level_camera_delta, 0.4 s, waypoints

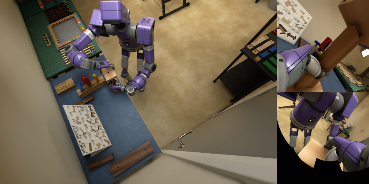R -322 1015 597, -1 100 -1, 86 2 52, 85, tips 15 0 125, 21 100 126, 4 99 125, -13 98 121. L -325 1196 591, -51 16 85, 86 12 49, 13, tips 15 -24 124, 21 -52 126, 4 -51 125, -12 -49 118. Base. Camera 2111, -6 93 36, 100 6 0

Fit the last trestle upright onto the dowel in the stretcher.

R500509500500500500485t500537497i500482503m500490500r501492501 L500502500500500500487t501447472i497538475m501510494r501508495
